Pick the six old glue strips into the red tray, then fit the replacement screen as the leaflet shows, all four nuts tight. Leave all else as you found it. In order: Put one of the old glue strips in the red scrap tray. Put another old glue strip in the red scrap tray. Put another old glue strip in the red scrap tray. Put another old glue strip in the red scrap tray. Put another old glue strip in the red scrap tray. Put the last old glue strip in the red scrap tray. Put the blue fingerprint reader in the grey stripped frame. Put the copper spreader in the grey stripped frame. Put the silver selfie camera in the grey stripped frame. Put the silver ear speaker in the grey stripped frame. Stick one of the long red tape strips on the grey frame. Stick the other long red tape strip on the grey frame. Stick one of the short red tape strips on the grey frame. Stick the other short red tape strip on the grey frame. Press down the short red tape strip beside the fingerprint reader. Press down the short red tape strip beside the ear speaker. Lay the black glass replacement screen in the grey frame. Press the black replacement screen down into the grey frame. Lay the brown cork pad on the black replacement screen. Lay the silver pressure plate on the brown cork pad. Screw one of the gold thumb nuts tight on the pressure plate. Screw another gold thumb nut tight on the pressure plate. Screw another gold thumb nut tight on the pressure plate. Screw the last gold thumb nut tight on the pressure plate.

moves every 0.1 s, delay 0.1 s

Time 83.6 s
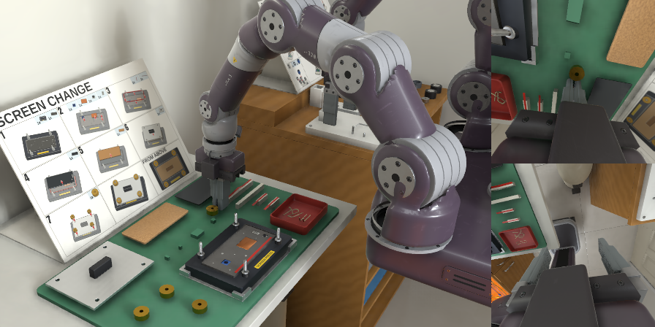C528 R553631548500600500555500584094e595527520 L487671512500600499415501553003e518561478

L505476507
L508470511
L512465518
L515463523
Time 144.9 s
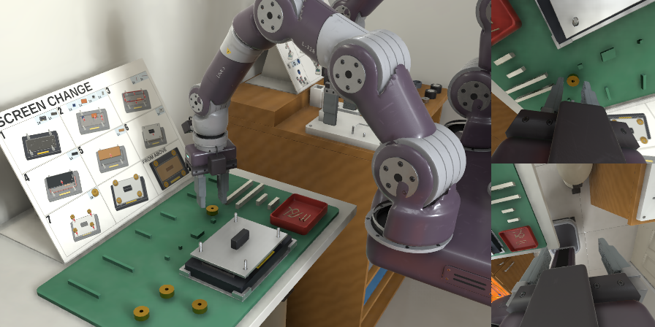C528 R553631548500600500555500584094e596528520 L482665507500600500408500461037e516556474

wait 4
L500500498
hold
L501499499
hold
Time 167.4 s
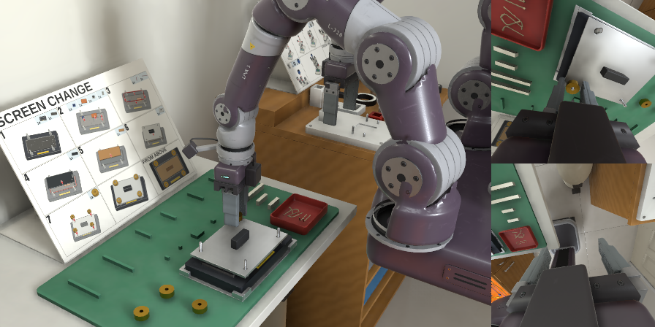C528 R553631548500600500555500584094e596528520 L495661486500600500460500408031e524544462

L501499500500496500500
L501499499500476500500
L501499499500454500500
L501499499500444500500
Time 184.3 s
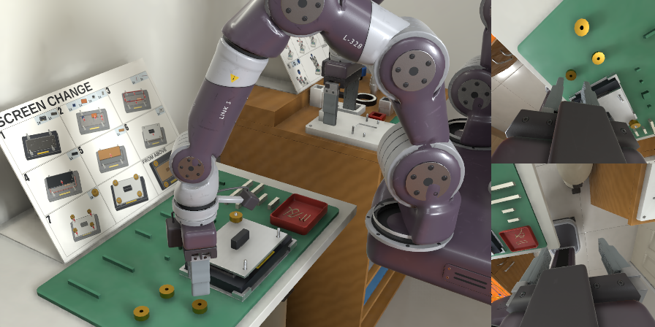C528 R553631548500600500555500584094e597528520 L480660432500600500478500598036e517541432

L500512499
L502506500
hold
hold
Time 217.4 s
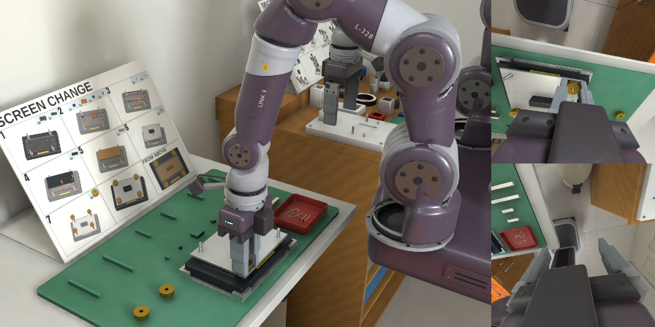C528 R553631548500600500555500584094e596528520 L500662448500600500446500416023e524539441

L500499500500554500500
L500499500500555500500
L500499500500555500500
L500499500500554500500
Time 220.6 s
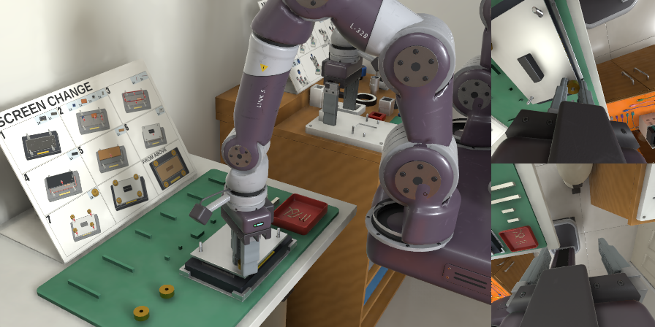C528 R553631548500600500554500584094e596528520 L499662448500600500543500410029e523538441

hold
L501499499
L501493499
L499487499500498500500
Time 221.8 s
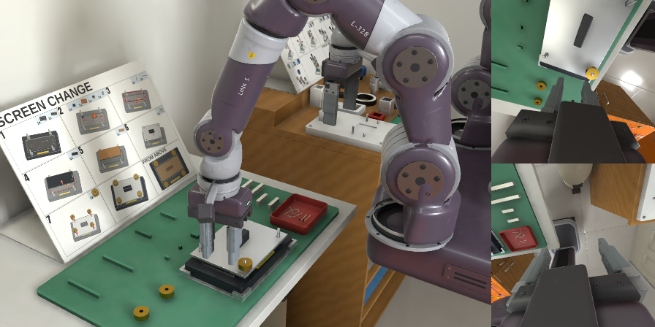C528 R553631548500600500555500584094e596528520 L488655446501600500596499471036e522537439

L487499497500455501500
L486499497500455500500
L487499497500455500500
L487499497500455500500
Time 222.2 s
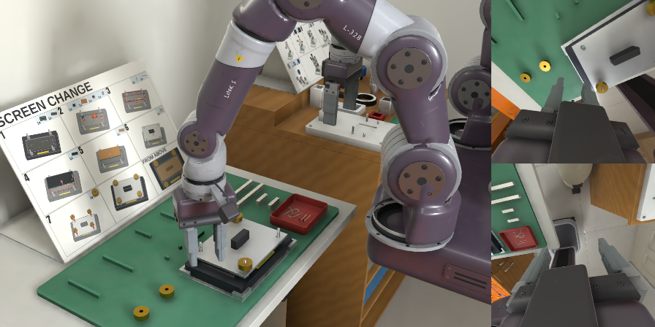C528 R553631548500600500555500584094e596528520 L482655445500600500592500538036e519538438

L487499497500455501500
L486500497500455501500
L485500496500456500500
L485501496500457500500
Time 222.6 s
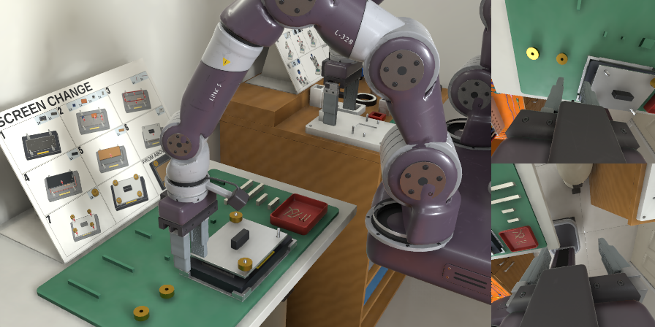C528 R553631548500600500555500584094e596528520 L476655443500600500546500589036e516540437

L484505497500459501500
L484508497500464501500
L487514497500478501500
L491519497500491501500
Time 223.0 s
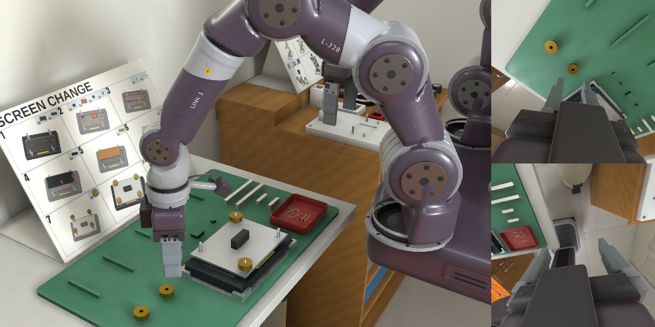C528 R553631548500600500555500584094e597528520 L468658442501600500486500599036e510544437

L496517498
L500511500
L502505500
hold
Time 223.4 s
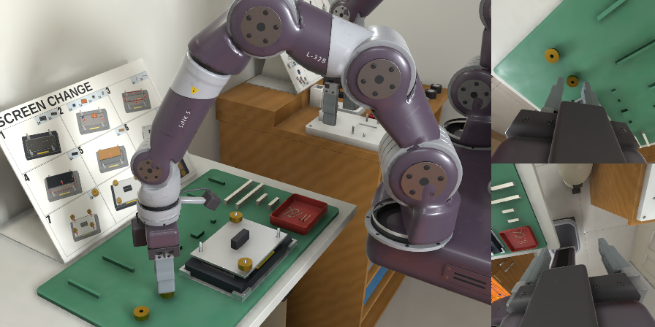C528 R552631548500600500555500584094e597528520 L465665441500600500478500598036e506550437

hold
hold
hold
L501505500
L502511500
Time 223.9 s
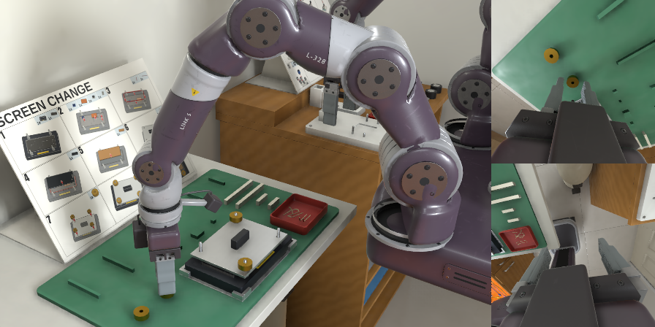C528 R553631548500600500555500584094e597528520 L466665441500600500478500598036e505550437

L502511500
L501508500500500500500
L501505500
hold
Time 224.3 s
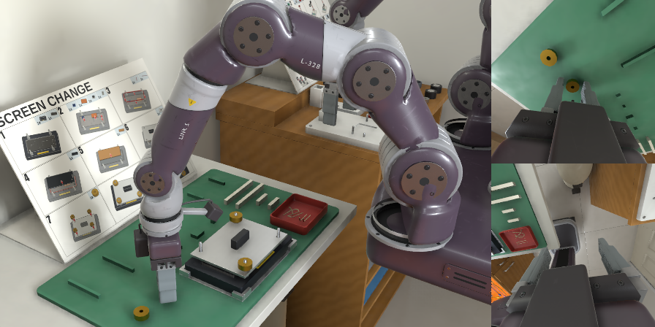C528 R553631548500600500555500584094e597528520 L466670441500600500478500598036e503553437

hold
L501499500500500500485
hold
hold
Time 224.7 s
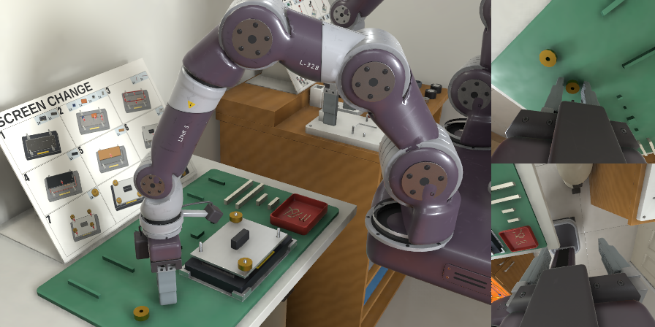C528 R553631548500600500555500584094e597528520 L466671441500600500478500598027e503554437

hold
hold
L501499500500500500495
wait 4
L502499501
hold
hold
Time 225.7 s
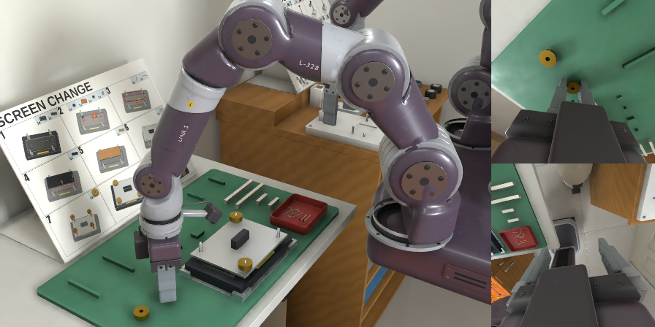C528 R553631548500600500555500584094e597528520 L466671441500600500478500598025e503554437

hold
L501491500
L501482500
L505470502500498500500
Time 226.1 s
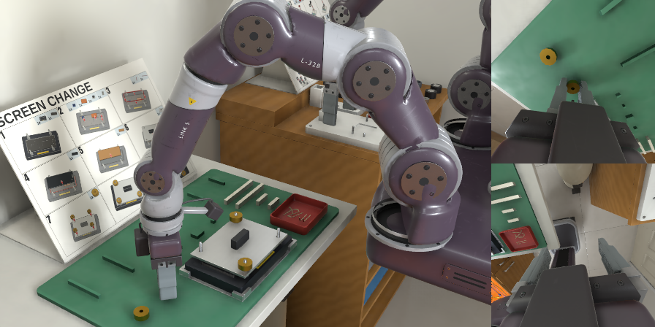C528 R552631548500600500555500584094e597528520 L466668441500600500478500598025e504553437

L511463505500494500500
L522470511500484500500
L531482517500474499500
L533492519500468499500
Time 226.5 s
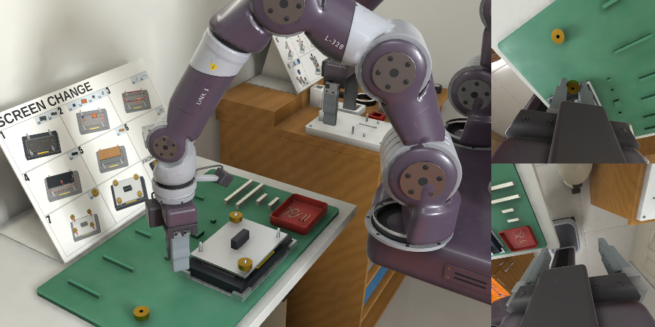C528 R553631548500600500555500584094e597528520 L473656445499600500461500592025e513543438

L533498518500464500500
L533499517501462500500
L533499516501462500500
L532499516501461500500
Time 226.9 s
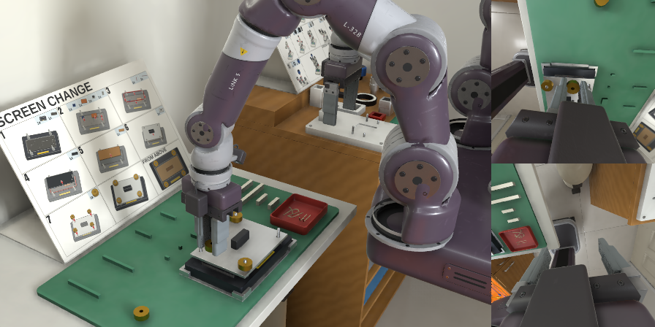C528 R553631548500600500555500584094e596528520 L487654453499600499419500558025e522538442

L531500517501461499500
L531500517501462499500
L532500516501462500500
L532499516501464500500
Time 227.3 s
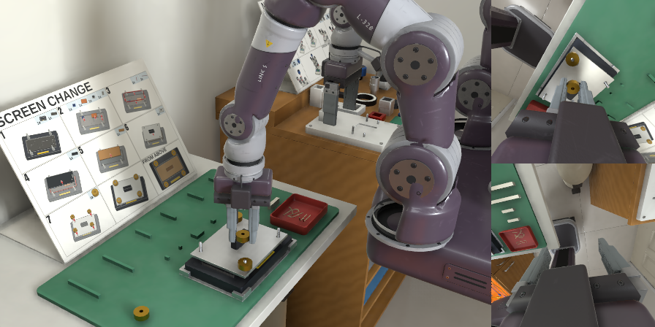C528 R553631548500600500555500584094e596528520 L500654460500600499400500504025e529535446

L531499517501468500500
L529500515500474499500
L525500512500480499500
L518500509501487499500
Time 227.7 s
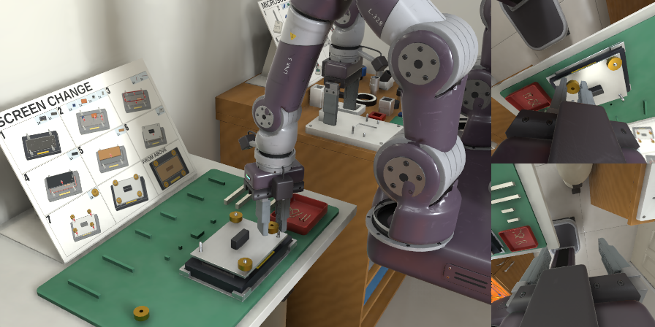C528 R553631548500600500555500584094e596528520 L513654467500600499408499460025e536533449

L511501505501493499500
L505501502
L502500501
hold
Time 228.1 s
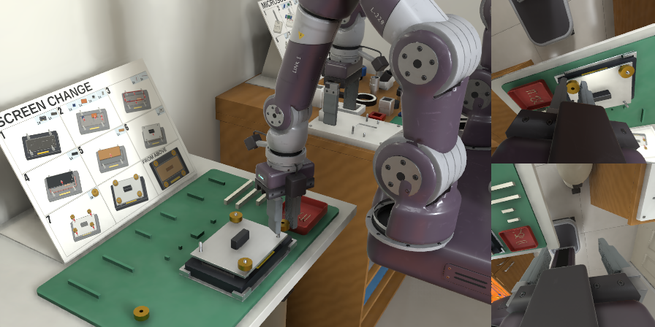C528 R553631548500600500555500584094e596528520 L517655469500600500412500452025e538533451

hold
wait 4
L499500503
L497501507
L496501507
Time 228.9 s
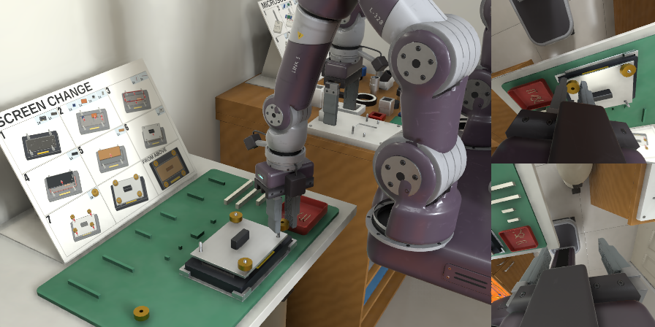C528 R553631548500600500555500584094e596528520 L517655470501600500412500452025e538534451

L497501505
L499500503
hold
hold
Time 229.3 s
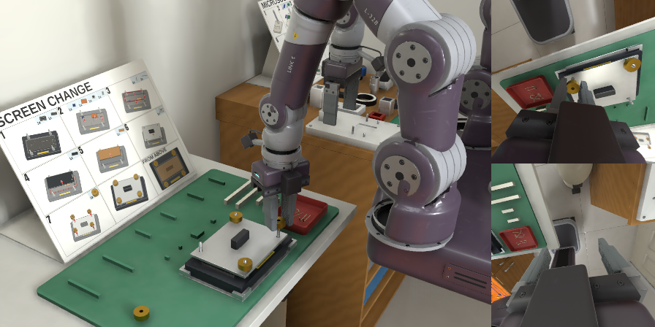C528 R553631548500600500555500584094e596528520 L515656473500600500412500452025e537535453

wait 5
L500500499
L500501499
L500502499
L501503499
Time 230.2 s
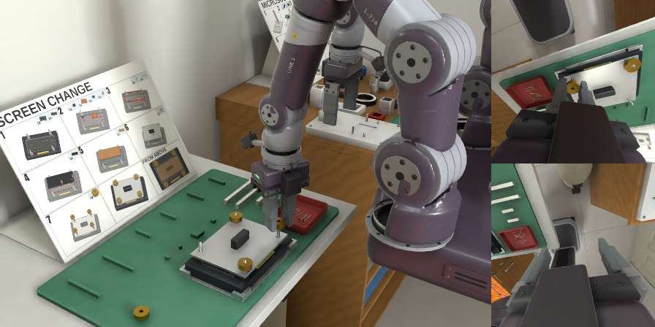C528 R553631548500600500555500584094e596528520 L515656472501600500412500452025e536535453

L501504500
L500499499
L500496499
hold
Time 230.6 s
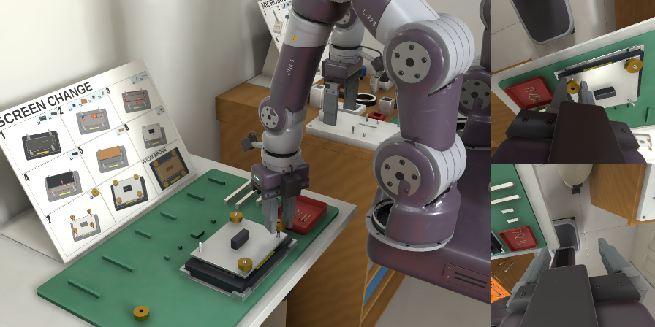C528 R553631548500600500555500584094e596528520 L515657473501600500412501452025e536535454

hold
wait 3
L501500500
L501501500
hold
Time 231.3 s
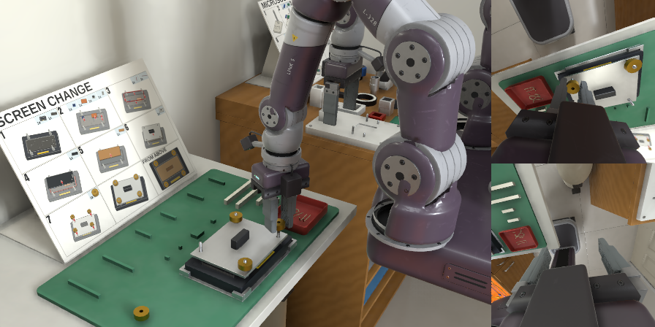C528 R553631548500600500555500584094e596528520 L515657472501600500412500452025e536535453

L500501499
L500501499
L501501499
L501501499
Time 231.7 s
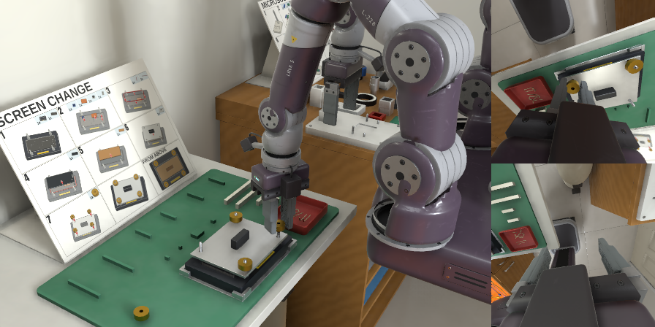C528 R553631548500600500555500584094e596528520 L515657473501600500412500452025e535536454

L501501499
L500501500
L500501500
L501501499
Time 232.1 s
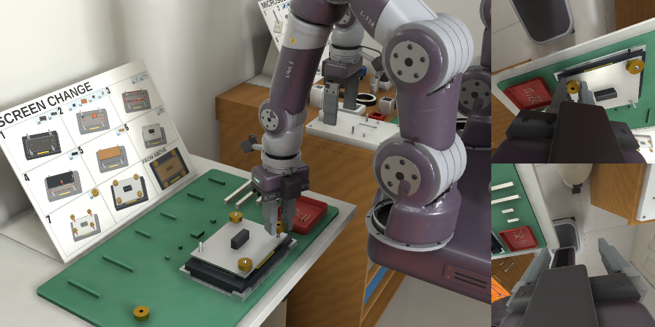C528 R553631548500600500555500584094e596528520 L515658473501600500412500452025e535536454

L501501499
hold
L500501500
hold
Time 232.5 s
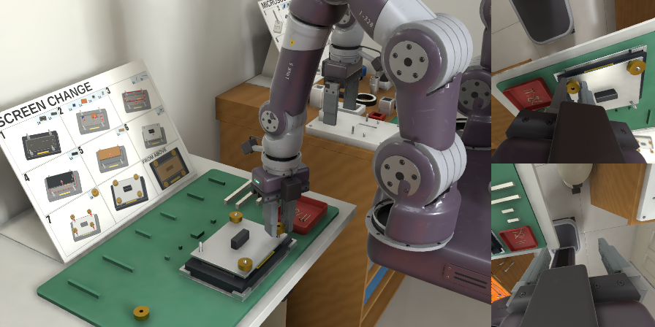C528 R553631548500600500555500584094e596528520 L515659472501600500412500452025e535536455

L500501500
hold
L501501499
hold
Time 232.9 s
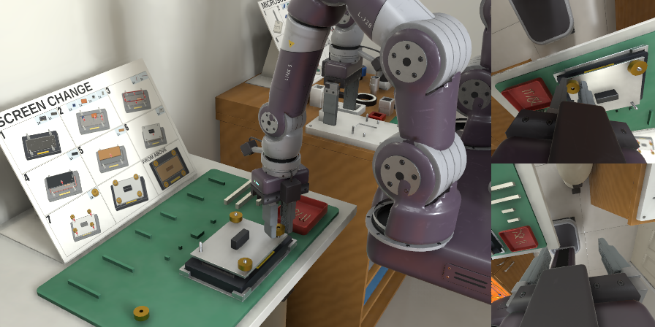C528 R553631548500600500555500584094e596528520 L515660473501600500412500452025e534537455

L500501499
hold
L500501499
hold
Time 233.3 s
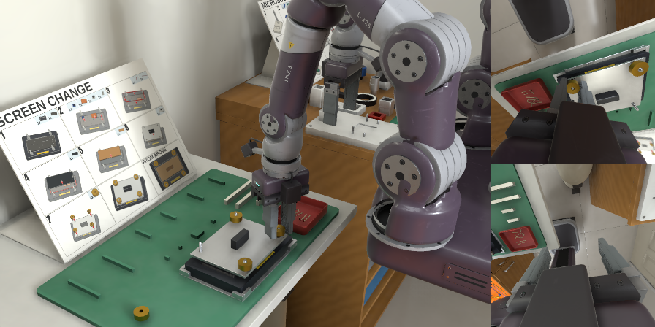C528 R553631548500600500555500584094e596528520 L515660473500600500412500452025e534537455

hold
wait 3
L501501499
hold
L500501498
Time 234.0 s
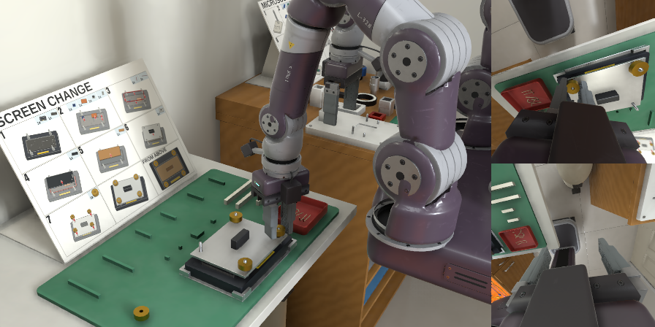C528 R553631548500600500555500584094e596528520 L515660473500600500412500452025e534537456

L499501498
hold
L499501499
hold
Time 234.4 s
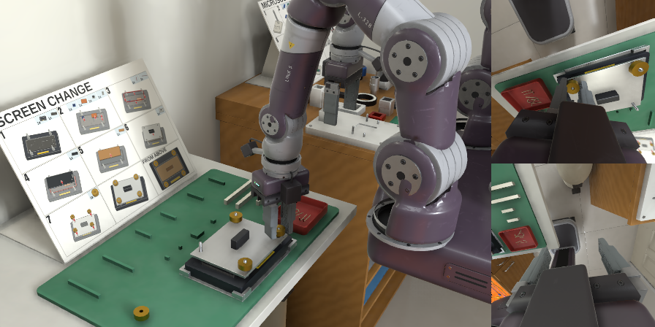C528 R553631548500600500555500584094e596528520 L515660473501600500412500452025e534537455

L499501500
hold
L500501501
hold
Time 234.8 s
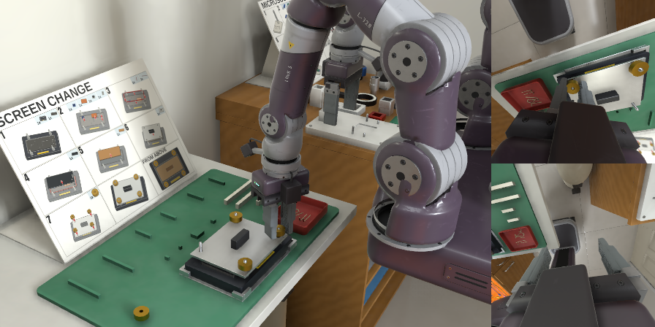C528 R553631548500600500554500584094e596528520 L515660473501600500412500452025e534537456

L501501500
hold
L502501500
hold
L502501498
hold
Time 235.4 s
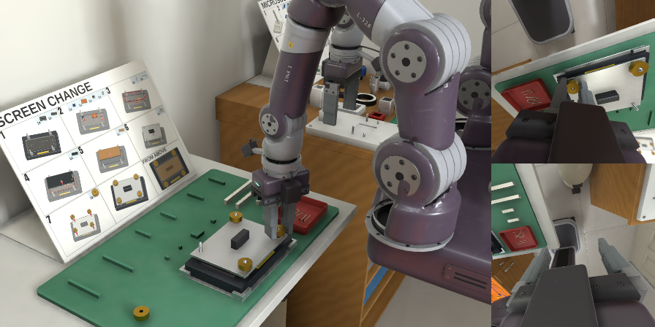C528 R553631548500600500554500584094e596528520 L515660473500600500412500452025e534537456

hold
L502501497
L501501496
hold
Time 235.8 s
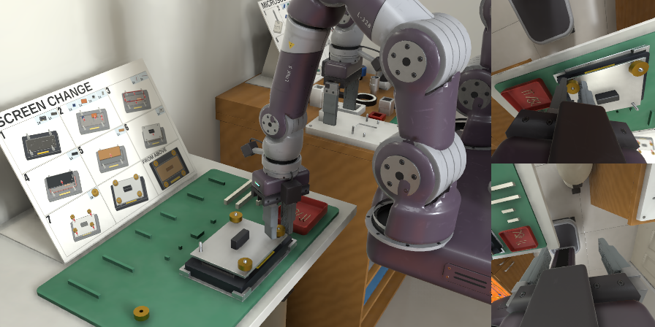C528 R553631548500600500555500584094e596528520 L515660473500600500412500452025e534537455

L500501496
L500501497
L500501498
L500501499
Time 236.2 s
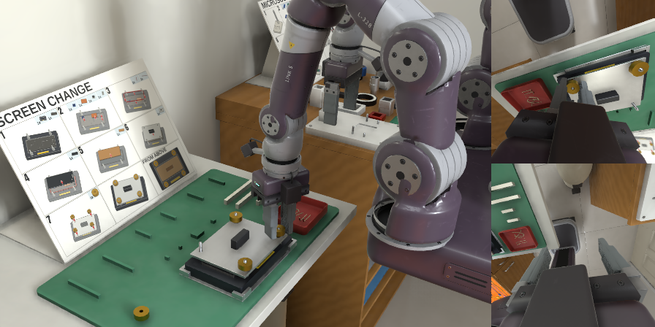C528 R553631548500600500555500584094e596528520 L515660473500600500412500452025e534537455

L501501500
L501501501
hold
hold
